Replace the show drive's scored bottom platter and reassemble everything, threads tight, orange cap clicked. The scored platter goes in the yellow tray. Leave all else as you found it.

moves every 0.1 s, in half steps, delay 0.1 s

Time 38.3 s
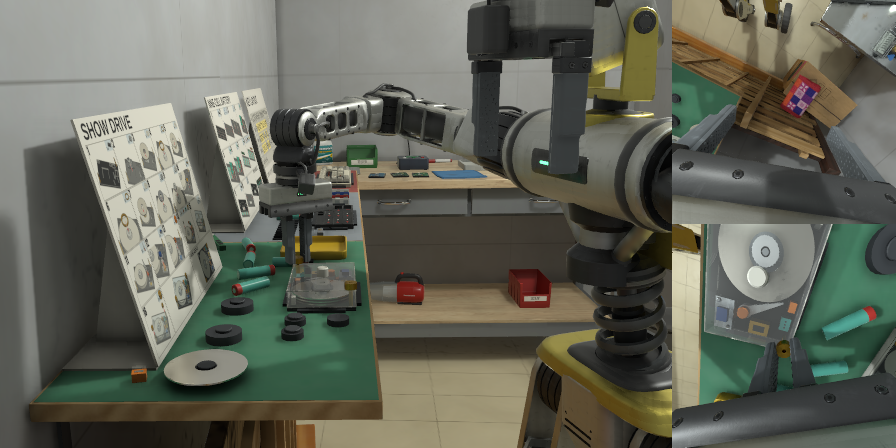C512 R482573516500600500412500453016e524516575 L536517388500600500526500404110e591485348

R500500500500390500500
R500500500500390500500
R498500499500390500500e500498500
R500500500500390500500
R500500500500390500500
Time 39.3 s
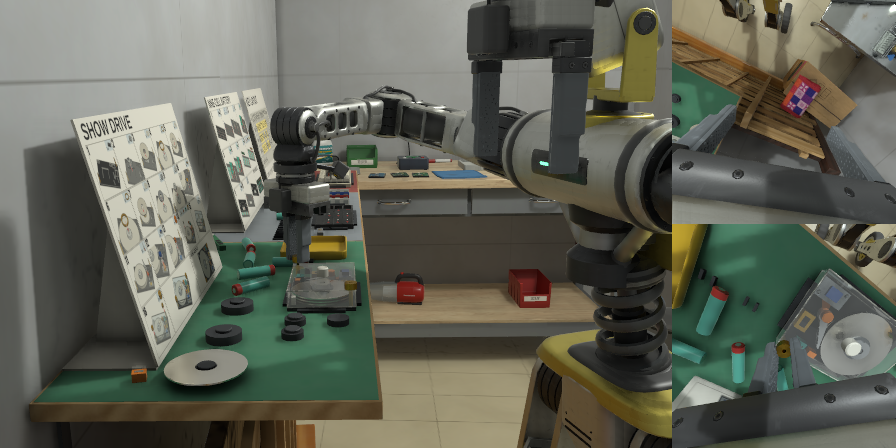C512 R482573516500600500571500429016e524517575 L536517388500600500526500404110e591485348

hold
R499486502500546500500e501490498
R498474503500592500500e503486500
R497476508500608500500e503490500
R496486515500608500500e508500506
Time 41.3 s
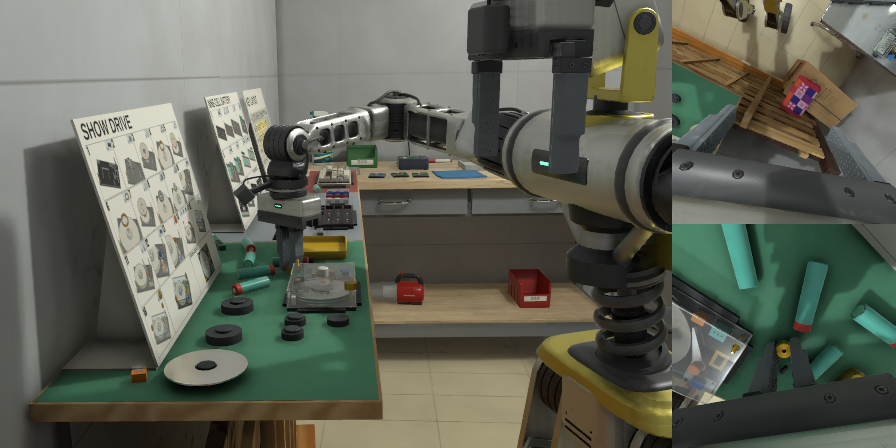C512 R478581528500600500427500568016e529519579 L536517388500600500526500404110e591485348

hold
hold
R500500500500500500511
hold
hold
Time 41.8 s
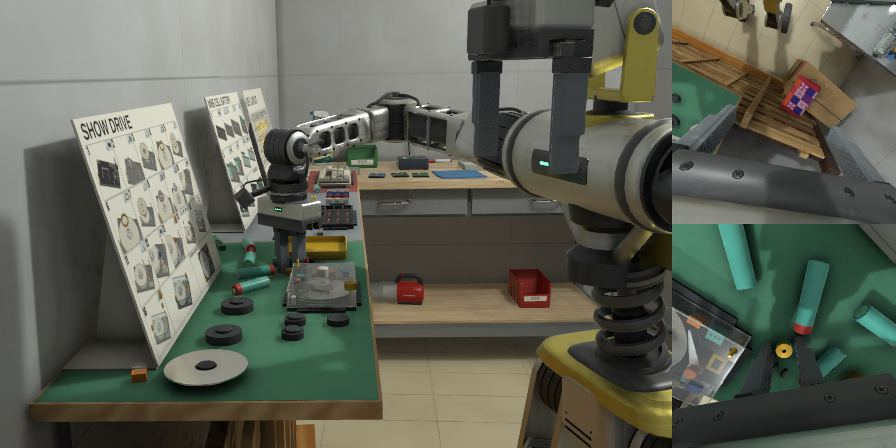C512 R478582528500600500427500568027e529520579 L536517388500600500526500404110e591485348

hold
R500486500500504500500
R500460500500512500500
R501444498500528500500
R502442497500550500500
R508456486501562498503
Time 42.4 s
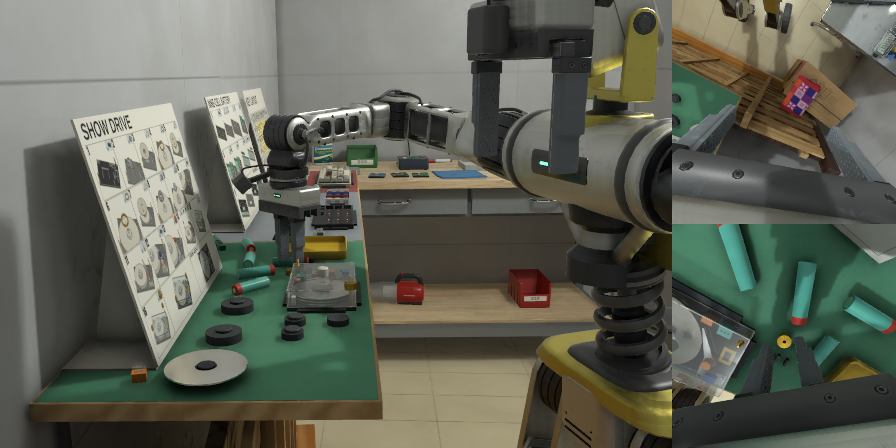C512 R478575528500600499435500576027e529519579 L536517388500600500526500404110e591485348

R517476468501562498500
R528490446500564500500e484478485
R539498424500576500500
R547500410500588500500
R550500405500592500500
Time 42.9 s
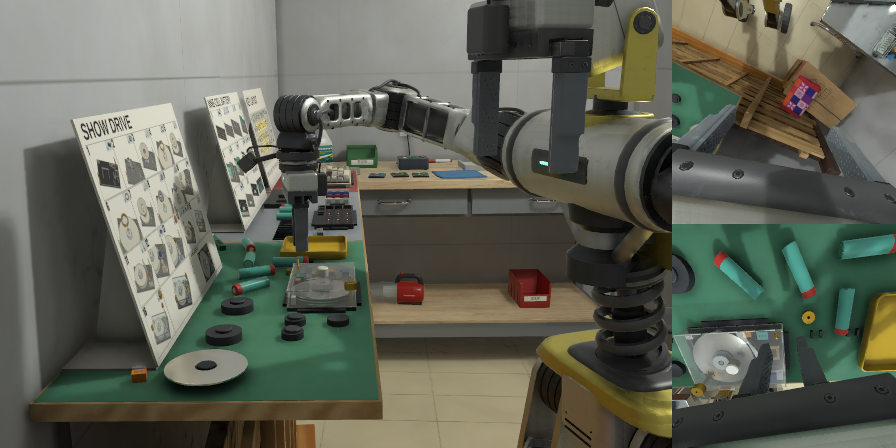C512 R484568516500600500493500600030e525514576 L536517388500600500526500404110e591485348

R550500405500592500500e455460449
R550500405498594499500e455454439
R548500409498592499500
R540502423498578499500
R530502443498558499500
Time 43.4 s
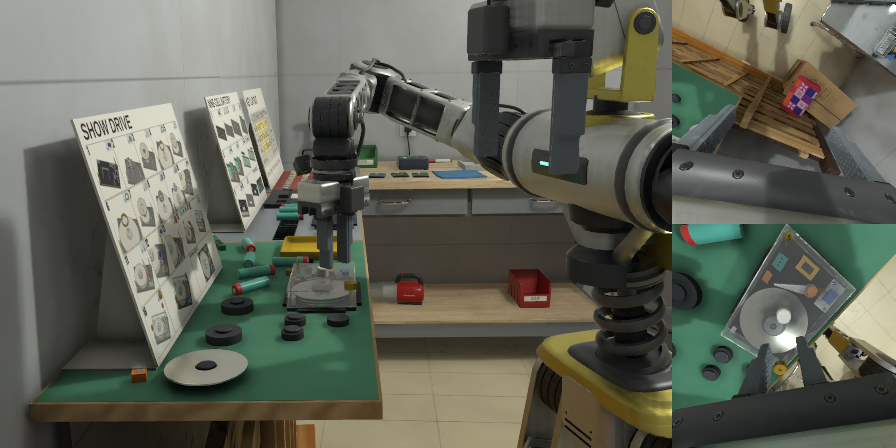C512 R498568491499600500572500569030e513503561 L536517388500600500526500404110e591485348

R516500472498530499500
hold
R500500500500502500500
R500500500500500500500
hold
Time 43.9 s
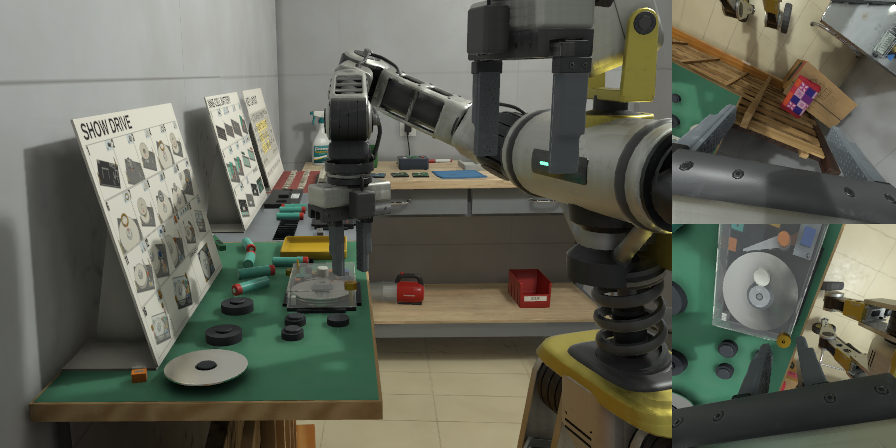C512 R503568483500600500588500547030e510500554 L536517388500600500526500403110e591485348

R498506499500508500500
R498520499500538500500
R500528500500554500500
R499524502500534500500
R500514500500512500500e500496497
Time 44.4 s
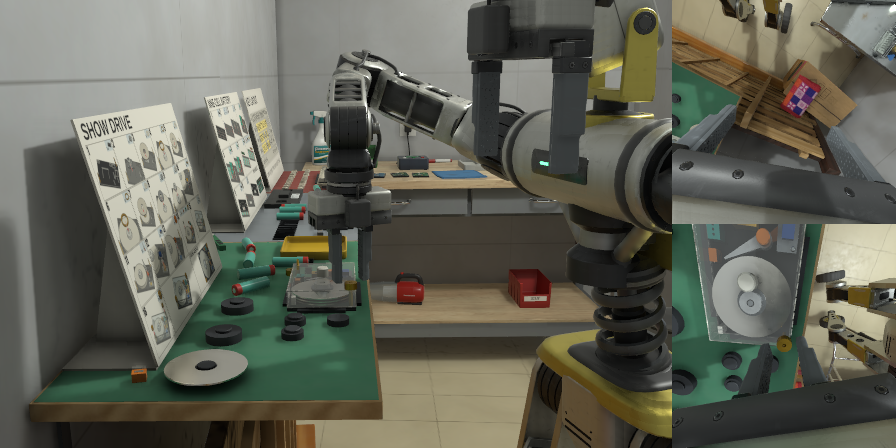C512 R503572483500600500597500526030e509501553 L536517388500600500526500404110e591485348

R500506500500502500500
R500500500500500500479
hold
hold
hold
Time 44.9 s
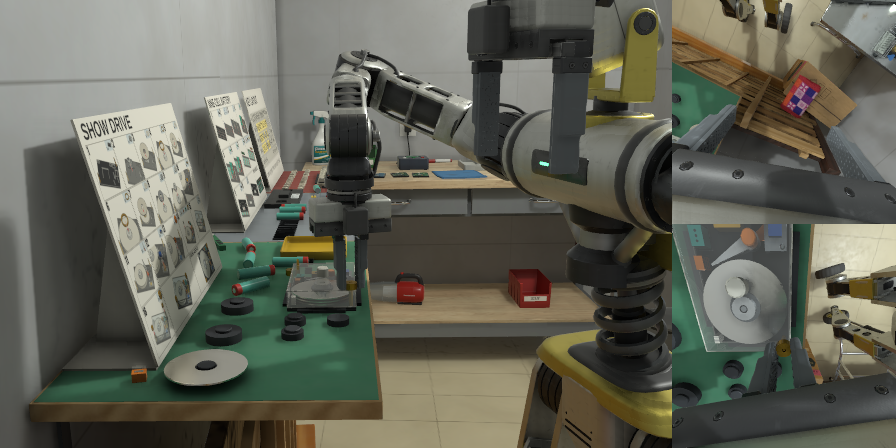C512 R503574483500600500598500521016e509500552 L536517388500600500526500404110e591485348

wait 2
R499500502500450500500
R499500502500400500500
R498500499500384500500
R498500499500384500500e496508502
R498500499500384500500
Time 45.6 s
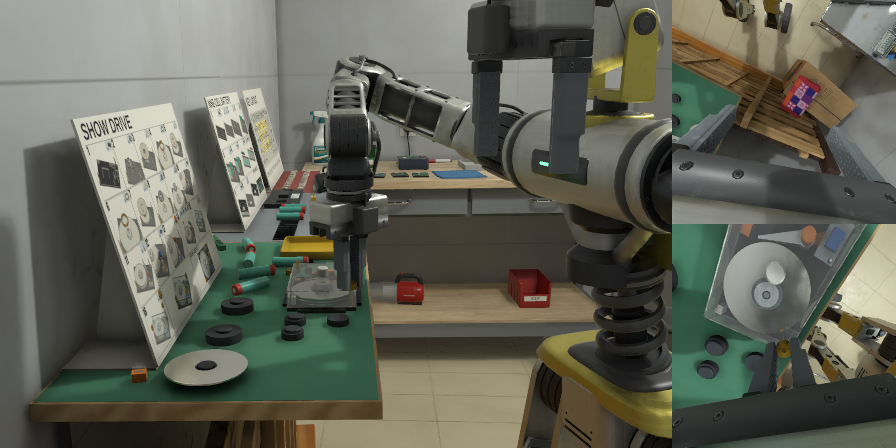C512 R503574483500600500569500572016e508503553 L536517388500600500526500404110e591485348

R500500500500382500500
R500500500498382499500e499512504
R500500500498384499500
R500500500500384500500
R500500500499384502500e499508502
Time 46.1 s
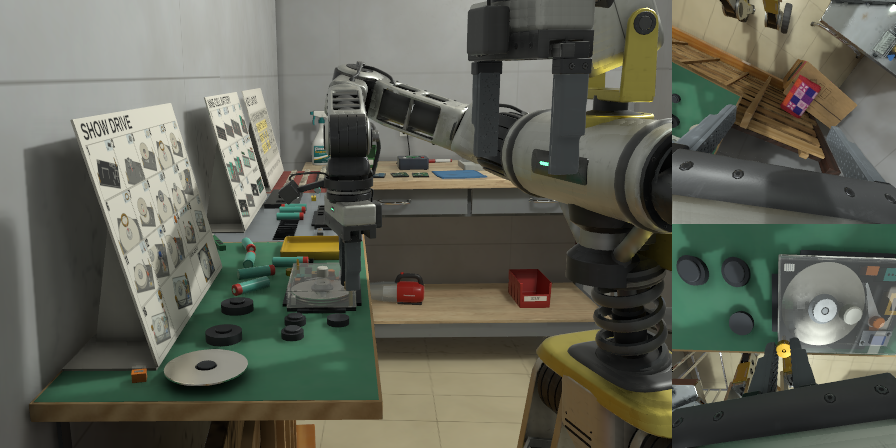C512 R502574483500600500476500597016e507506554 L536517388500600500526500404110e591485348

R500500500498384499500
R500500500498384499500
R500500500500384500500e499508502
R500500500500382500500
R500500500500382500500
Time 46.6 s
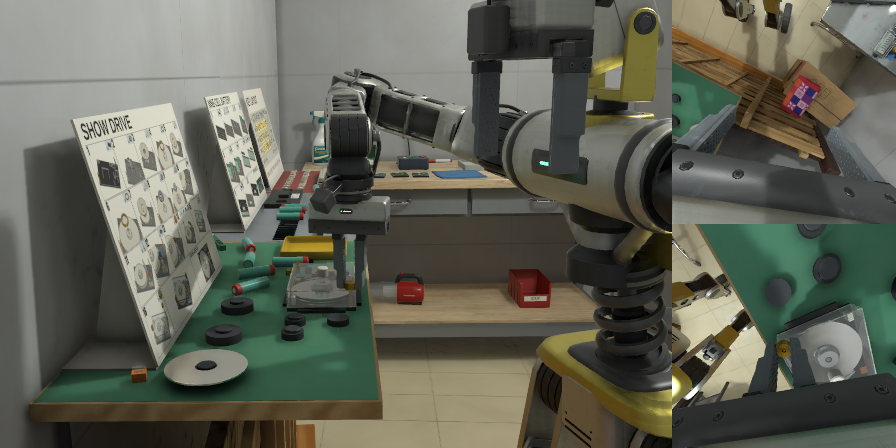C512 R503574483500600500401500511016e507509554 L536517388500600500526500404110e591485348

R500500500500384500500e498510503
R499500502498384499500
R499500502498384499500e502502504
R499500502500384500500
R498500499500382500500
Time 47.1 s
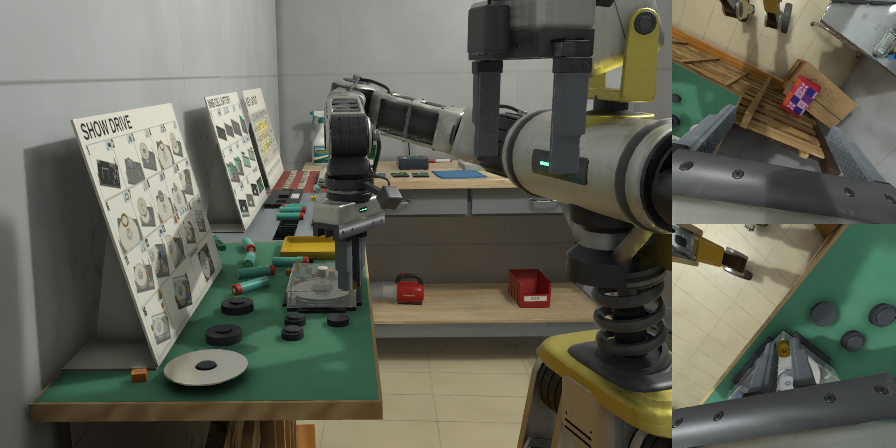C512 R503574483500600500446500416016e506511555 L536517388500600500526500404110e591485348

R498500499500382500500
R498500499500384500500e497508500
R500500500500384500500
R500500500499384502500e500506503
R500500500500384500500
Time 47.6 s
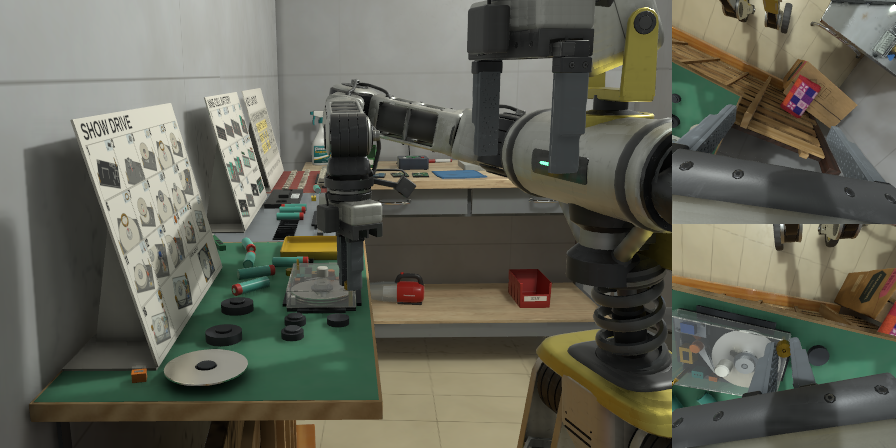C512 R503574483500600500552500415016e506514555 L536517388500600500526500404110e591485348

R500500500500392500500e500502500
R500500500500432500500
R500500500500476500500
hold
hold
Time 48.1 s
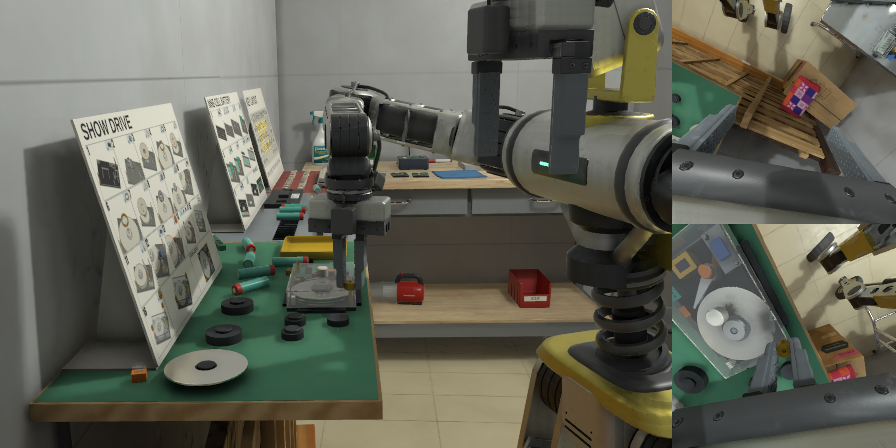C512 R503574483500600500596500473016e506514555 L536517388500600500526500404110e591485348

R498500499500550500511
R498500499500598500500
R500500500500614500500e502492501
R500500500500616500500
R500500500500616500500
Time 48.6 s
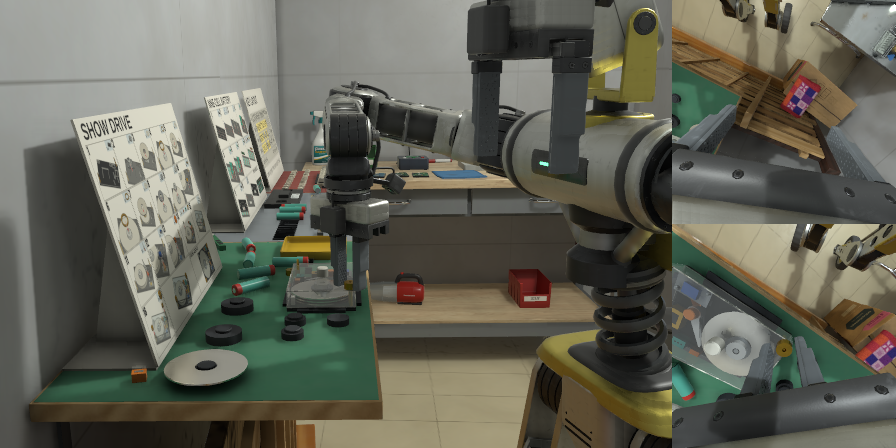C512 R502574483500600500565500424027e506514555 L536517388500600500526500404110e591485348

R500502500500616500500e501492498
R500500500500616500500
R500498500500614500500e503488500
R500500500500614500500
R500500500500616500500
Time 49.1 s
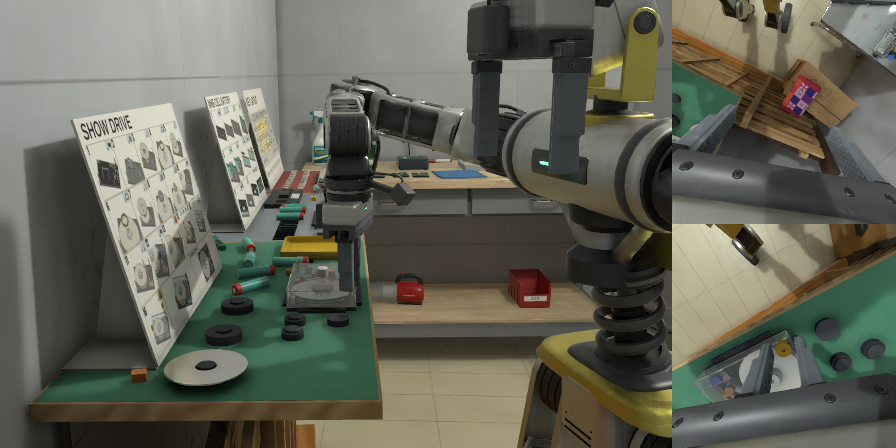C512 R502574483500600500472500404027e506511555 L536517388500600500526500404110e591485348

R500500500500616500500e503490500
R500500500500616500500
R500500500500616500500
R500500500500616500500e502488497
R500500500502614501500
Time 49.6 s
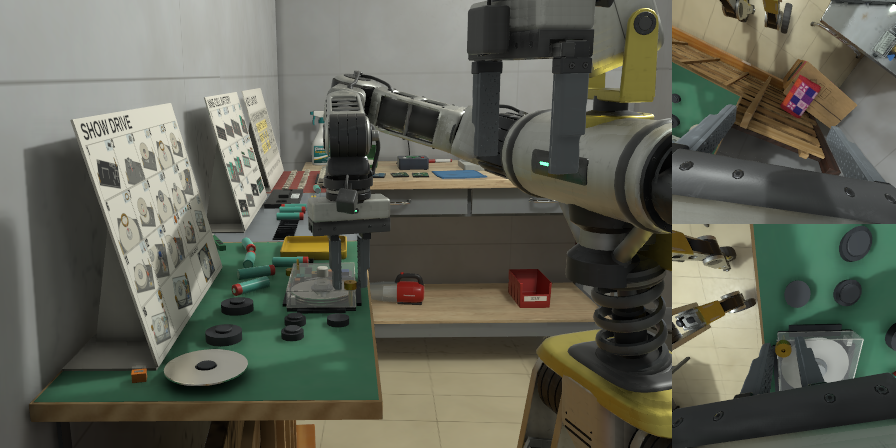C512 R502574483500600500400500493027e507510555 L536517388500600500526500404110e591485348

R500500500502614501500
R500500500500616500500e503490500
R500500500500616500500
R500500500500616500500
R500500500500616500500e504486498
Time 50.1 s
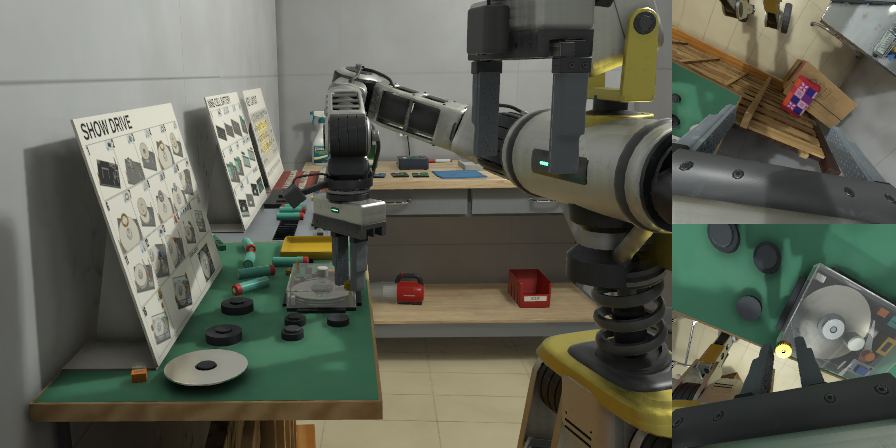C512 R502574483500600500449500586027e507506554 L536517388500600500526500404110e591485348

R500500500500616500500
R500500500500614500500
R500500500500614500500
R500500500500616500500e504484495
R500500500501616498500
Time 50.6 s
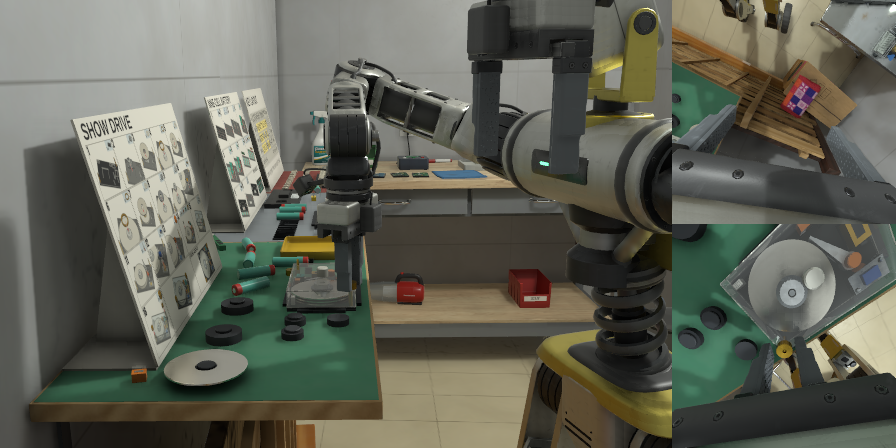C512 R502574483500600500553500584027e508504554 L536517388500600500526500404110e591485348

R500500500501600498482
R500500500500516500500
R500500500499428502500e500504503
R500500500500390500500
R500500500500384500500
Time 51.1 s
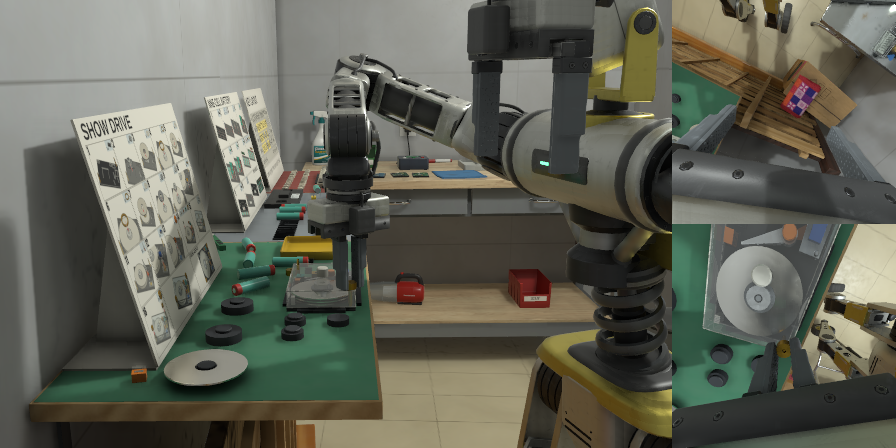C512 R502574483500600500580500559016e508502553 L536517388500600500526500404110e591485348

R500500500500384500500
R500500500500384500500e498508503
R500500500500384500500
R500500500500384500500
R500500500500384500500e498510503
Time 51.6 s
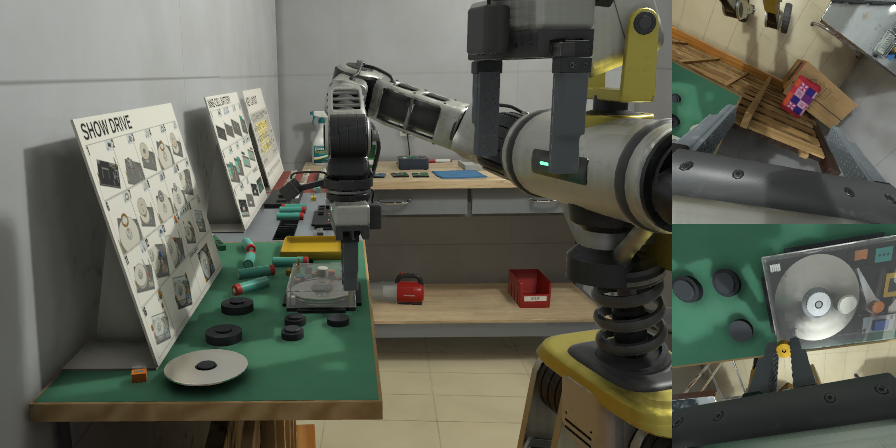C512 R502574483500600500482500598016e507505554 L536517388500600500526500404110e591485348

R500500500498382499500
R500500500498382499500
R500500500500384500500e499506504
R500500500500384500500
R500500500500384500500
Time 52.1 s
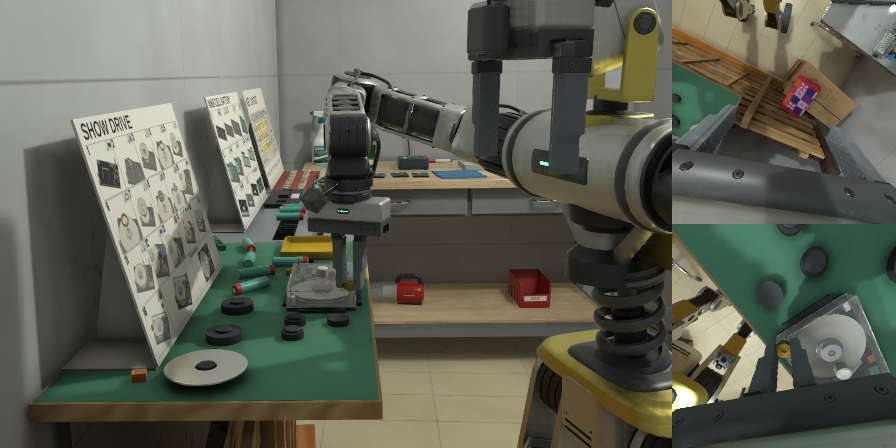C512 R502574483500600500404500528016e507508554 L536517388500600500526500404110e591485348

R500500500498384499500e499508502
R500500500498382499500
R499500502500382500500
R499500502500384500500e500504503
R499500502500384500500
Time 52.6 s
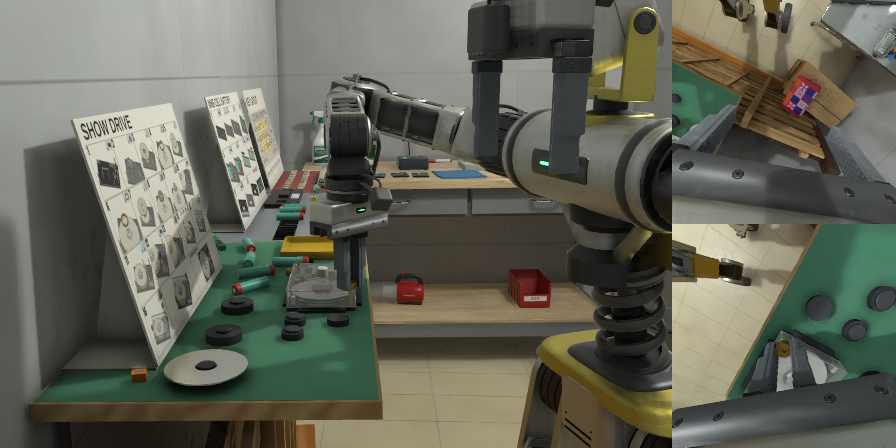C512 R502574483500600500433500425016e506511555 L536517388500600500526500404110e591485348

R500500500500384500500
R500500500500384500500
R500500500500384500500e499504502
R500500500500384500500
R500500500500382500500
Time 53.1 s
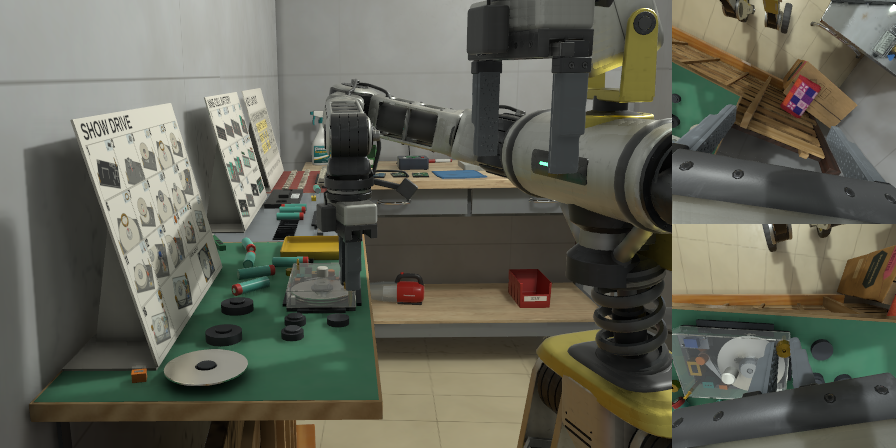C512 R502574483500600500537500407016e506513555 L536517388500600500526500403110e591485348

R500500500498382499500e500508503
R500500500498392499500
R500500500500434500500
R500500500500476500500
hold
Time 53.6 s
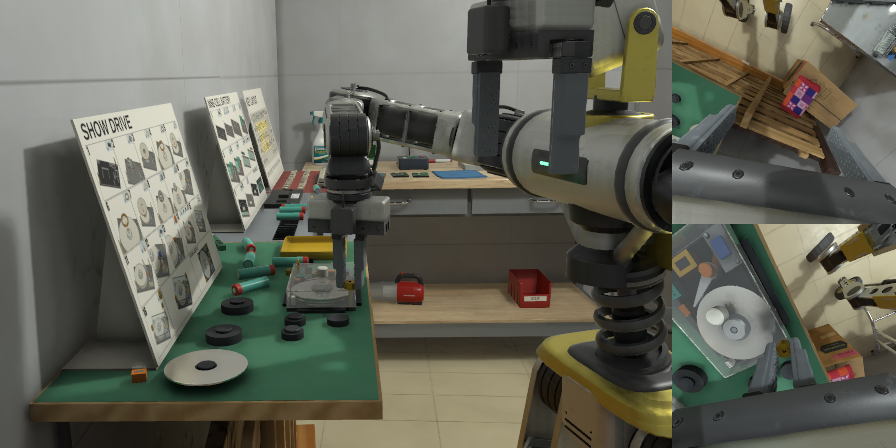C512 R502574483500600500597500476016e506515555 L536517388500600500526500404110e591485348

hold
R500500500500550500511
R500500500500600500500e503486500
R500500500500616500500
R500500500500616500500
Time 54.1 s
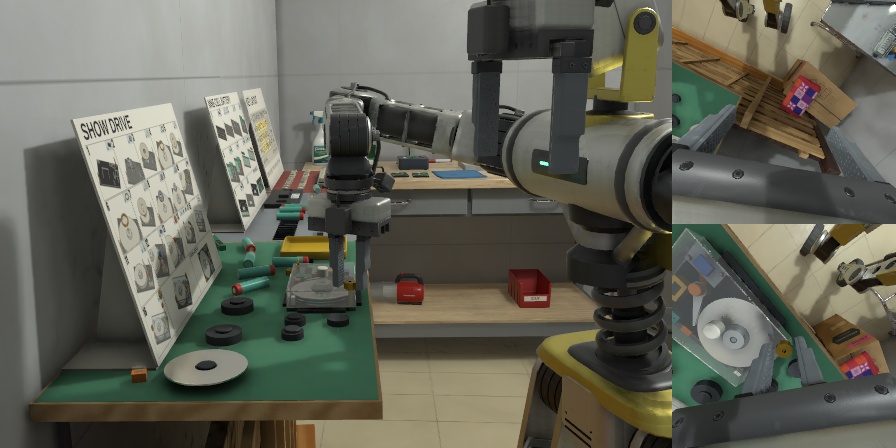C512 R502574483500600500583500444027e506514555 L536517388500600500526500404110e591485348

R500500500500616500500
R500500500500618500500e501490498
R500500500500618500500
R500500500500616500500
R500500500500616500500e502488497
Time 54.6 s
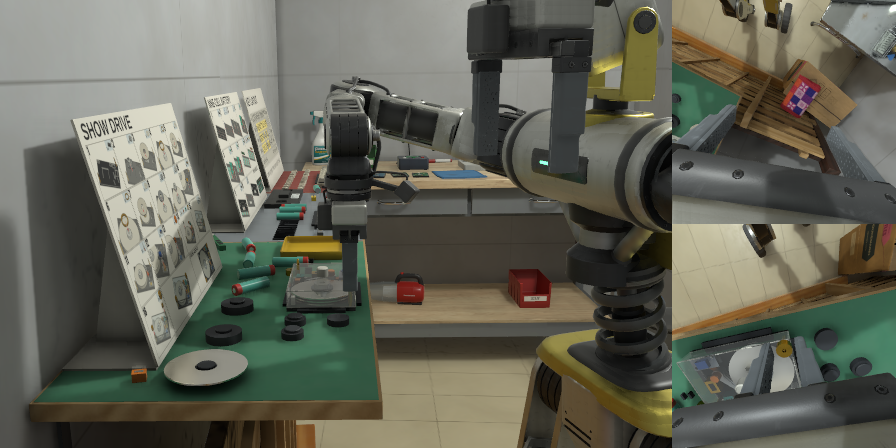C512 R502574483500600500486500401027e506512555 L536517388500600500526500404110e591485348

R500500500500616500500
R500500500500616500500
R500500500500616500500
R500500500500616500500e503488500
R500500500500618500500
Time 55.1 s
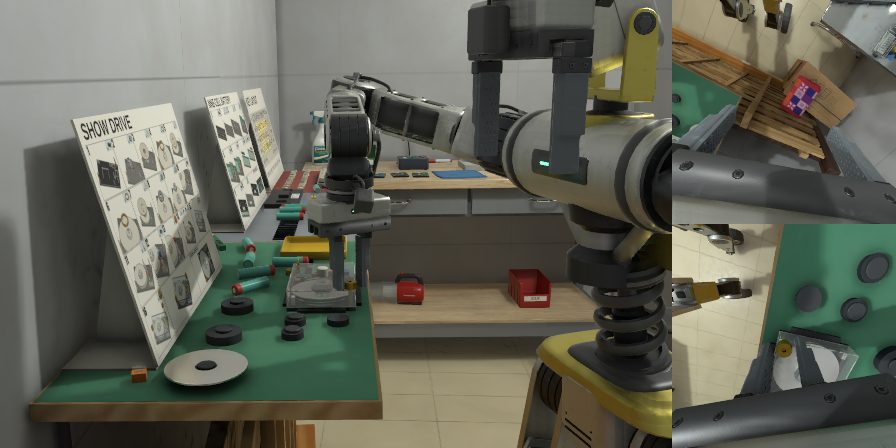C512 R502574483500600500405500468027e506510555 L536517388500600500526500404110e591485348

R500500500500618500500
R500500500500616500500e502488497
R500500500500616500500
R500500500500616500500
R500500500500616500500e502488497
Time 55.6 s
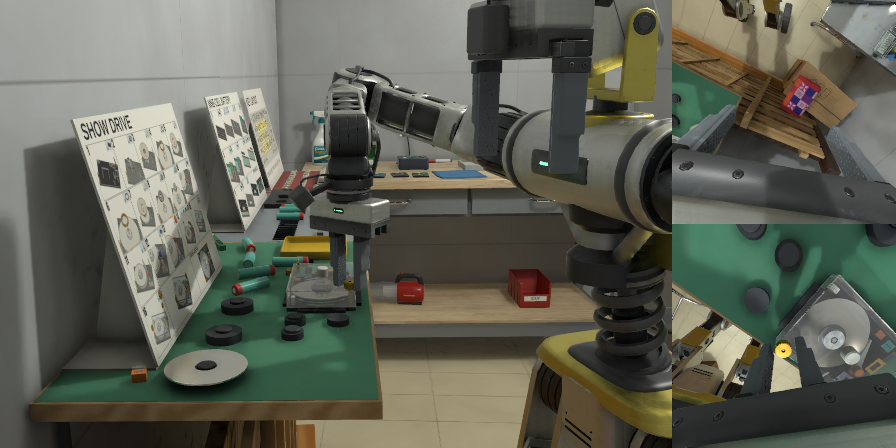C512 R502574483500600500422500563027e507507554 L536517388500600500526500404110e591485348

R500500500500616500500
R500500500500616500500
R500500500501618498500e502488497
R500498500501618498500
R500500500502616501500
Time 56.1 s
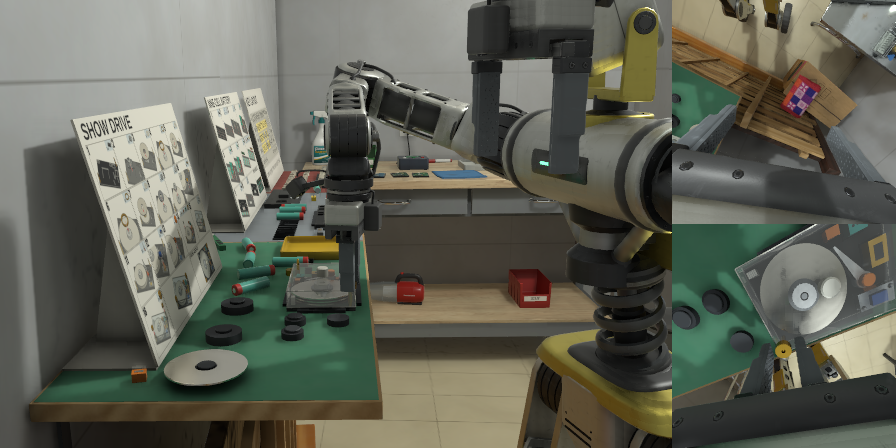C512 R502574483500600500533500594027e508504554 L536517388500600500526500404110e591485348

R500500500502616501500e504482495
R500500500500600500482
R500500500500518500500
R500500500500430500500
R500500500500390500500e498510503
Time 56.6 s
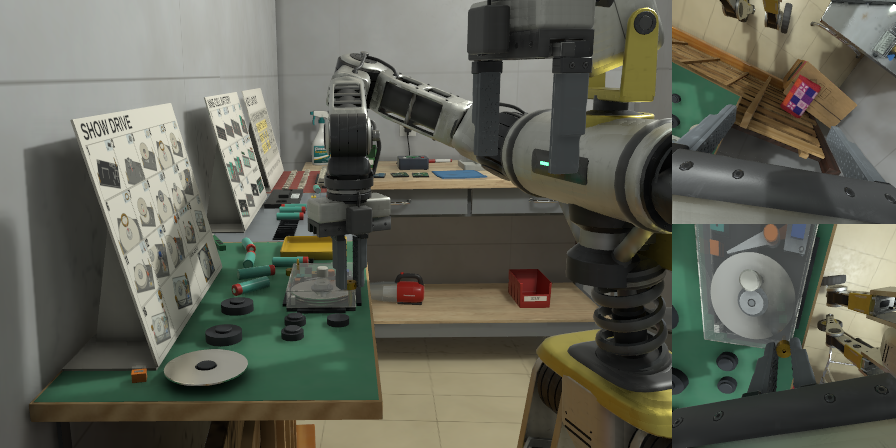C512 R502574483500600500590500543016e508501553 L536517388500600500526500404110e591485348

R500500500500382500500
R500500500500382500500
R500500500500384500500e498510503
R500500500500384500500
R500500500500384500500
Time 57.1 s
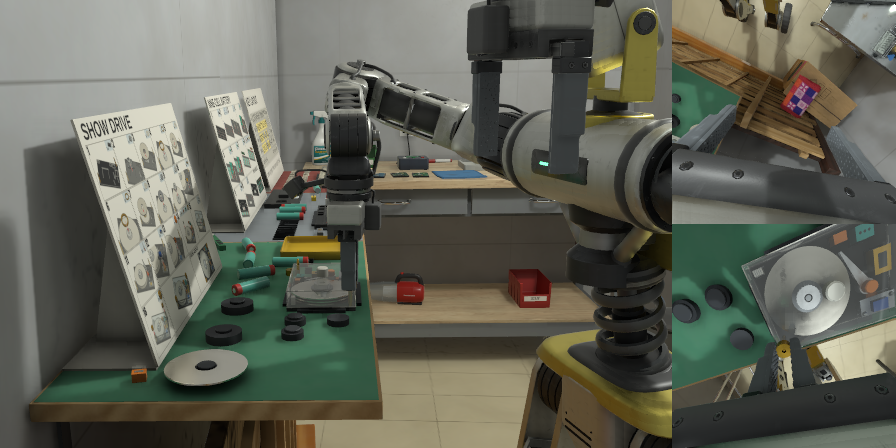C512 R502574483500600500515500599016e508505554 L536517388500600500526500404110e591485348

R500500500500384500500e498510503
R500500500500384500500
R500500500500384500500
R500500500500382500500e499508502
R500500500500382500500
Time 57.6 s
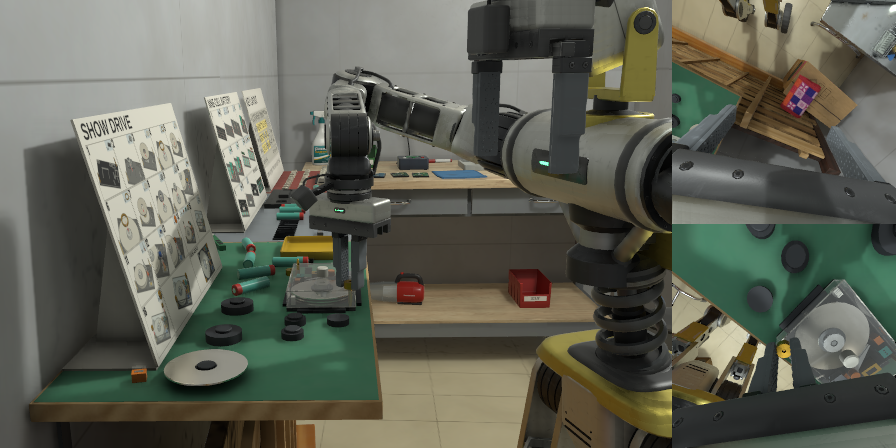C512 R502574483500600500418500558016e507508554 L536517388500600500526500404110e591485348

R500500500500384500500
R499500502500384500500e499508502
R499500502500384500500
R499500502500384500500
R499500502500384500500e500504500
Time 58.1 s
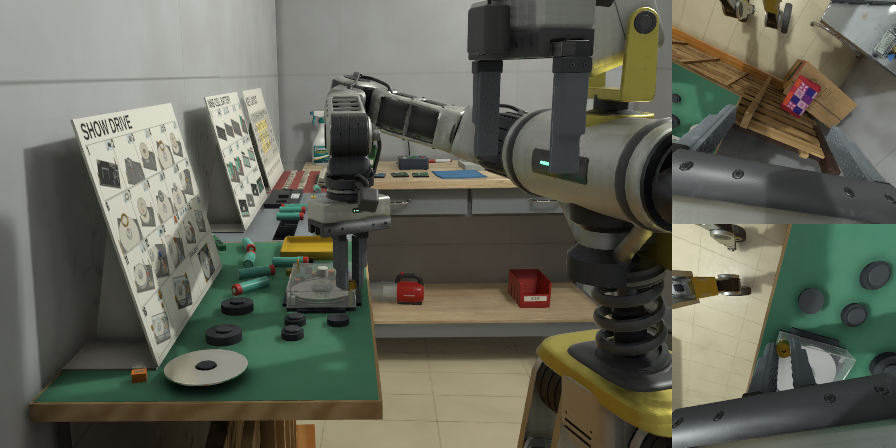C512 R502574483500600500418500443016e506511555 L536517388500600500526500404110e591485348

R499500502500382500500
R499500502500382500500
R499500502500384500500
R500500500500384500500e498504499
R500500500500384500500
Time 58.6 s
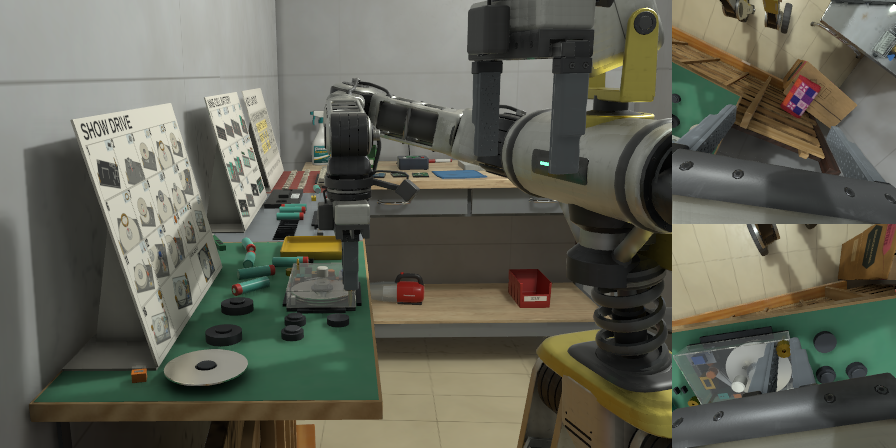C512 R502574483500600500516500401016e506513555 L536517388500600500526500404110e591485348

R500500500500384500500
R500500500500384500500e498508499
R500500500500390500500
R500500500500432500500
R500500500500478500500
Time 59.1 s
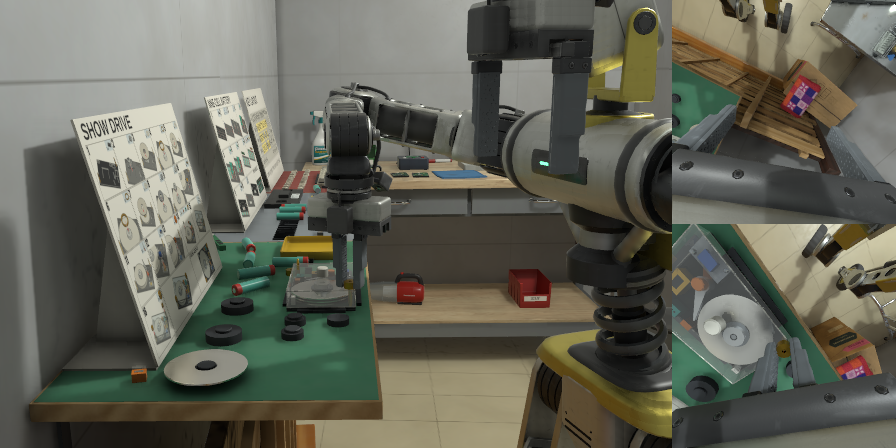C512 R502574483500600500595500468016e506515555 L536517388500600500526500404110e591485348

hold
R500500500500500500500
R500500500500508500511
R500500500500550500500e501492498
R500500500500594500500
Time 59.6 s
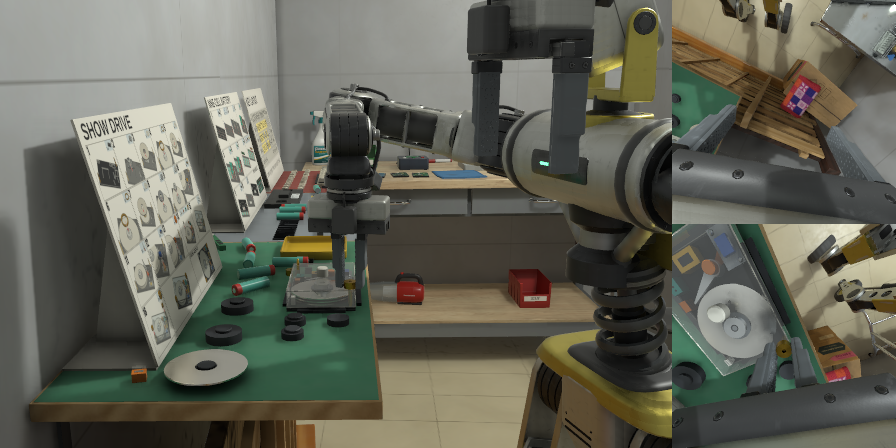C512 R502574483500600500597500476027e506515555 L536517388500600500526500404110e591485348

R500500500500612500500
R500500500500616500500e501490498
R500500500500616500500
R500500500500616500500
R500502500500616500500e503488500
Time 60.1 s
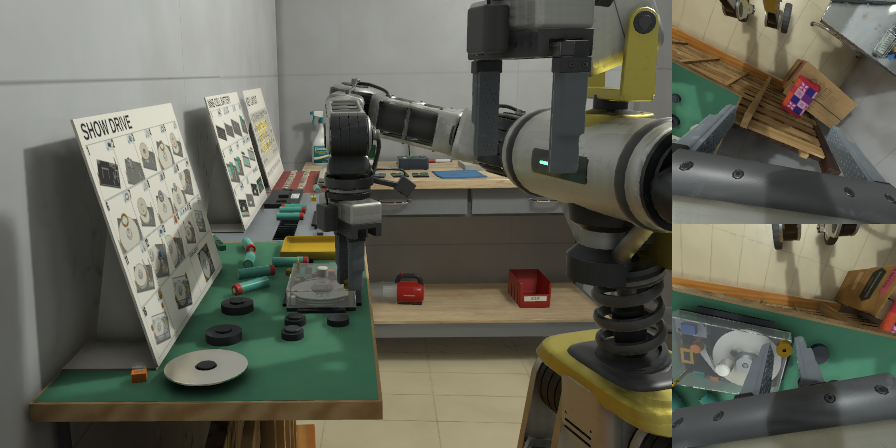C512 R502574483500600500531500405027e506513555 L536517388500600500526500404110e591485348

R500500500500616500500
R500498500500618500500
R500500500500618500500
R500500500500616500500e502486497
R498500499500616500500
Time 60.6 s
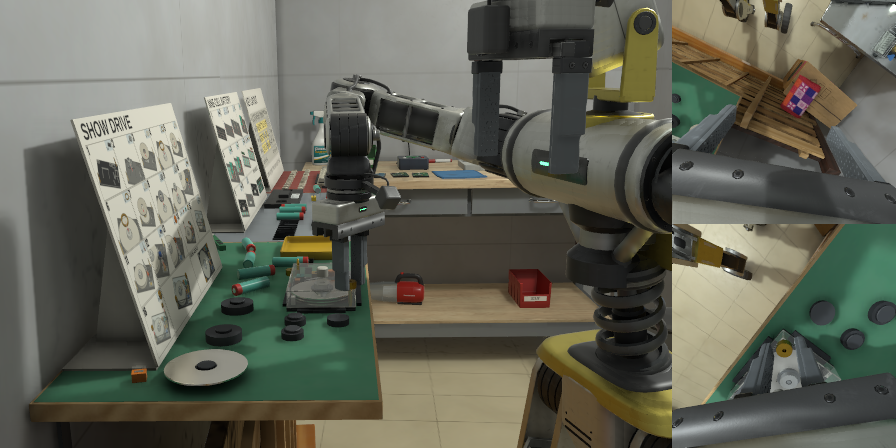C512 R502574483500600500428500431027e506511555 L536517388500600500526500404110e591485348

R500500500500616500500
R500500500500616500500
R500500500500616500500e502488497
R500500500500616500500
R500500500500616500500
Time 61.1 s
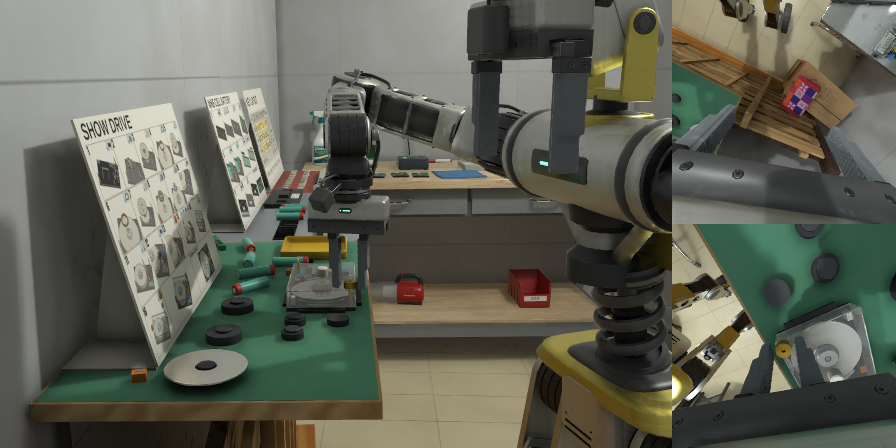C512 R502574483500600500406500534027e507508554 L536517388500600500526500404110e591485348

R500500500500618500500e502488497
R500500500500618500500
R500500500500616500500
R500500500501616498500e502488497
R500500500501616498500
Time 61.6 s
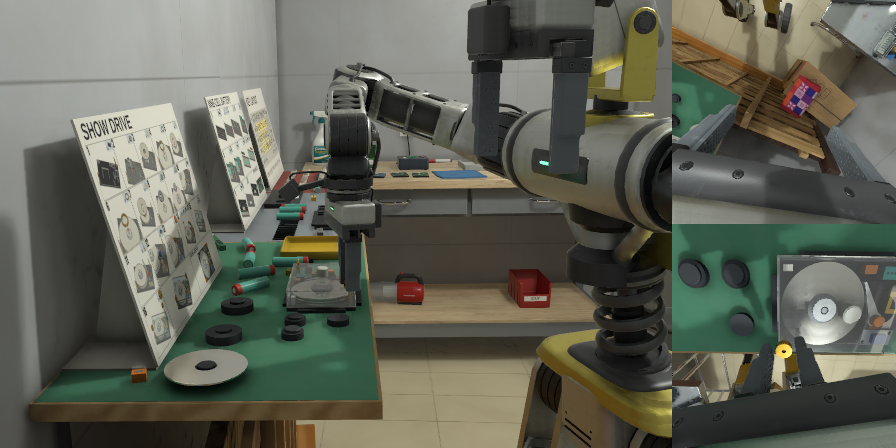C512 R502574483500600499489500599027e508506554 L536517388500600500526500404110e591485348

R500498500502616501500
R502500501502616501500e504484495
R500500500500616500500
R500500500500600500482
R500500500500518500500
